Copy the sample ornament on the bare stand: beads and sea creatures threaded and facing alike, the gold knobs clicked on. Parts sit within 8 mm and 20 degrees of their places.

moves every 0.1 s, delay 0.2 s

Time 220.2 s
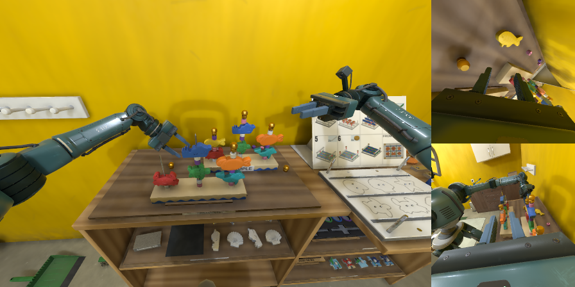C531 R559536350403516480480501598027e613549290 L468585373564576513562439549049e404549297

L501502511481471501500
L501503512481471500500
L502503514481470500500
L503504515482470500500
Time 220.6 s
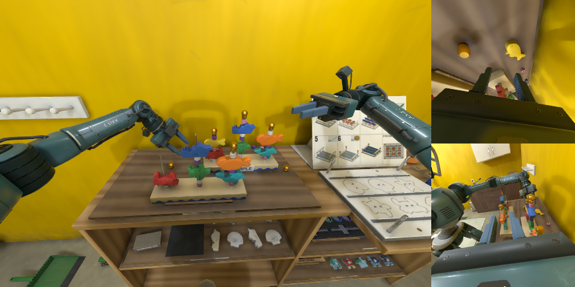C531 R559536350403516480480501598027e613549290 L467586378558580515535460585049e409545299

L504504516483471500500
L504504516485473500500
L503503514488479500500
L502502510492486500500
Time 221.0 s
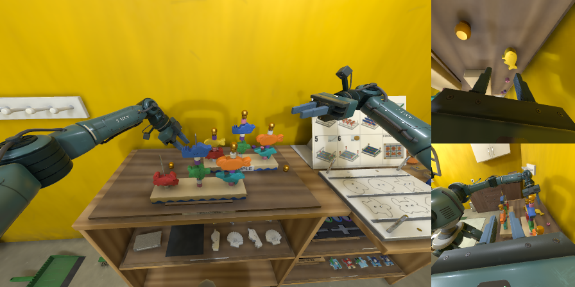C531 R559536350403516480480501598027e613549290 L468588384551584517494484599049e418543303

L501501506496492500500
hold
hold
hold
